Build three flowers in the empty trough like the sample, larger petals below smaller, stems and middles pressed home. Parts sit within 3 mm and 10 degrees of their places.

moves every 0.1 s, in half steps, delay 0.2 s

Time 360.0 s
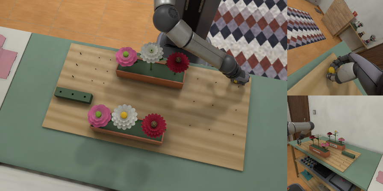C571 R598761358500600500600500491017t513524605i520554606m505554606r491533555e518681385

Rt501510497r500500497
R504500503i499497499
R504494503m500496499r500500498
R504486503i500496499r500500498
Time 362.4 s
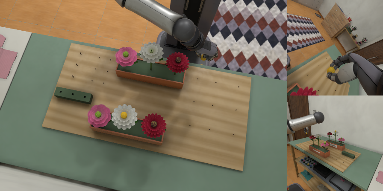C571 R549708361500600499600500491016t513526604i520554605m505554605r491536548e470657409

R382446510
R384446511
R392452510
R406456511e479516537
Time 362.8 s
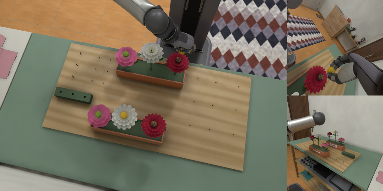C571 R528698363500600499600500491016t513526604i520554605m505554605r491536548e461657422

R425470510
R439486509
R458500506
R479508504
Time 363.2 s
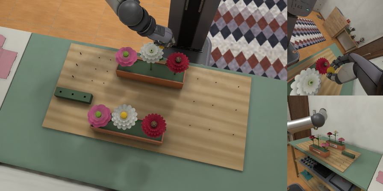C571 R510690364500600499600500491016t513526604i520554605m505554605r491536548e456659430

R496510501
hold
R506506499
R506504501
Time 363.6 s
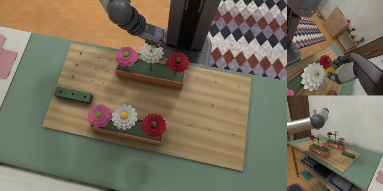C571 R504691365500600500600500491016t513526604i520554605m505554605r491536548e455660432

hold
hold
hold
hold
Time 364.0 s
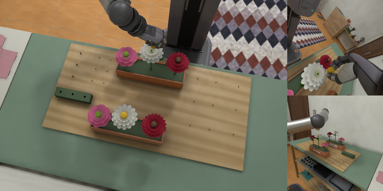C571 R504692365500600500600500491016t513526604i520554605m505554605r491536548e455660432

hold
hold
R506500501
hold
Rt501507499i499496499m500495498
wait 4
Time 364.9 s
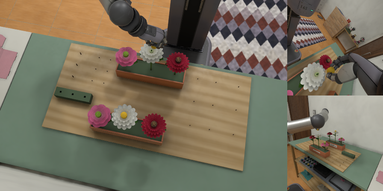C571 R505691364500600500600500491016t513525605i520553605m506554605r491536548e455660432

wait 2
R498514510
R493528517
R490546520
R493554517
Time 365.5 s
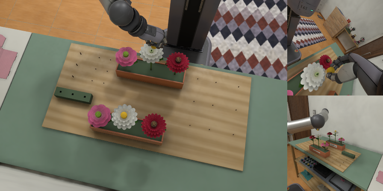C571 R505692364500600500600500491016t514525605i520553605m506554605r491536548e455660432

R496548511
R501534504
R504520503
R506512503
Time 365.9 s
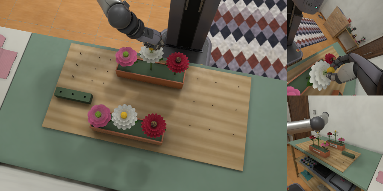C571 R502700367500600500600500491016t514525605i520553605m506554605r491536548e453663435

hold
R502504502
hold
R502502498
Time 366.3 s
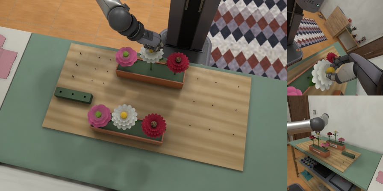C571 R503703367500600500600500491016t514525605i520553605m506554605r491536548e453664436

R506502499
R508504501
R506506503
R503506505
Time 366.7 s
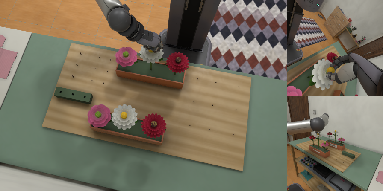C571 R502703367500600500600500491016t514525605i520553605m506554605r491536548e453664435

hold
hold
R504502503
hold
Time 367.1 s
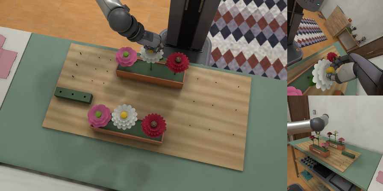C571 R503704367500600500600500491016t514525605i520553605m506554605r491536548e453664436

hold
Rt500504499i500498499m500498499
Rt500499500i500499500m500499500
Rt500498500i500502500m500502500
Rt500498500i500503500m500503500
Rt500496500i500504500m500504500
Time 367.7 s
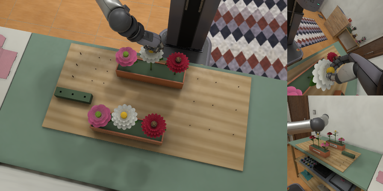C571 R503704367500600500600500491017t513524605i520554605m506554605r491536548e453665436

Rt500493500i500506500m500507500r500499502
Rt500492499m500507500r500499504
Rm500507500r500499505
Rt500494500i500503501r500499504
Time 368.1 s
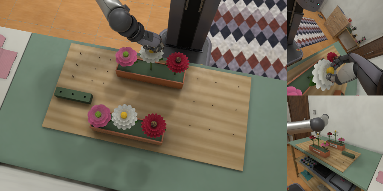C571 R503704367500600500600500491024t513522605i520558605m506558605r491535549e453664436

Ri500502500r500499503
R504498501t499500501m500499501r500500502
R504492501t500505500i500498500m500499500
R504486503t500509499i499496500m500497500r500500498
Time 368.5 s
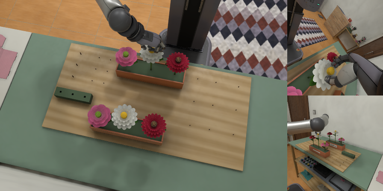C571 R503704367500600500600500491035t513515604i520561605m506564605r491534554e453664436

R504480503
R504482503t500498500i500502500r500500501
R506488503
hold
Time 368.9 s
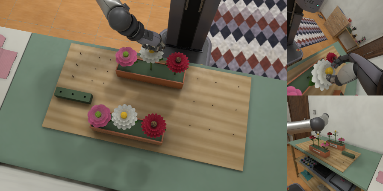C571 R503702367500600500600500491025t513522604i519558605m506562605r491534553e453664436

R504498503
hold
hold
hold
Rt500503500i500496500m500496500
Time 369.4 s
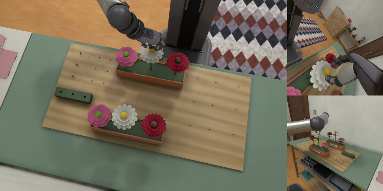C571 R503700367500600500600500491031t513518604i520561605m506561605r491534555e453663436

Rt500504500i500495500
Rt500504500i500495500m500496500
Rt500504500i500495500m500496500
Rt500503500i500495500m500496500
Rt500503500i500495500m500496500
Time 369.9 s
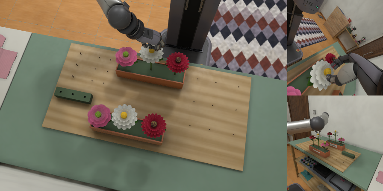C571 R503700367500600500600500491023t513521604i520557605m506557605r491534555e453663436

Rt500503500i500495500m500496500
Rt500504500i500494500m500495500
Ri500494500m500495500
Rt499504500i500494500m500495500
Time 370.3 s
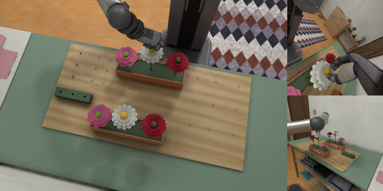C571 R503700367500600500600500491014t513525604i520551606m506552605r491534555e453663436

Rt499504500i500495499m500495500
Rt500504500m500495500
Rt500504500i500498500m500495500
Rt500504500m500497500
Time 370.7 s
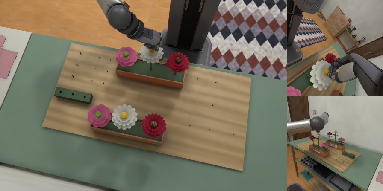C571 R503700367500600500600500491003t512529604i520544606m506546605r491534555e453663436

Rt500504500
R504506503t500504500
R504510503t500505499i499497499m499497499
R504516503t501508497i498495498m499496498r500500498
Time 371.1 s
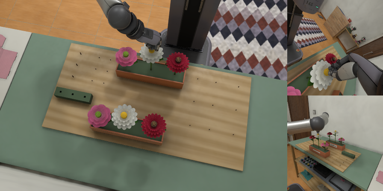C571 R503700367500600500600500491000t513533605i520542606m506542605r491534555e453663436

R504520503t500503499i499498499m500498499
R504522503r500500498
R504524501t501506498i500498499m500499499r500500498
R502526500502500500500t501511496i499496499m500497499r500500498
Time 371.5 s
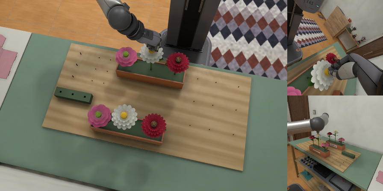C571 R503701367500600499600500491000t513535604i520541605m505540605r491534554e453664436

Rt501510496i499495498m500496499r500500498
Rt501508497i499496499m500497500r500500498
Rr500501498
hold
